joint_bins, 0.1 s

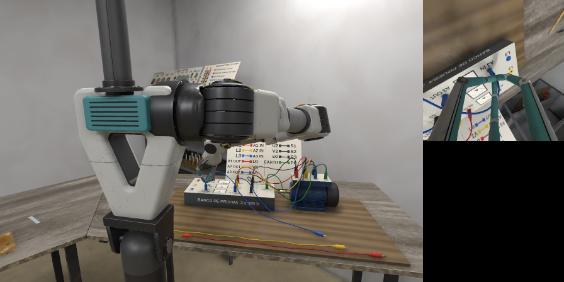R joints 80 35 -103 113 50 -56 52, 608 18 1028, 39 30 -87, 67 55 50, 0, tips 0 2 197, 3 7 200, -4 6 201. Torso joints 523. Base. Camera -462 -307 1461, 94 26 -21, 26 -97 -3

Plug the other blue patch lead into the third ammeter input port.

128 128 128 128 128 128 128 113 128 123 131 133 131 133 123 131 133 128 128 128 128
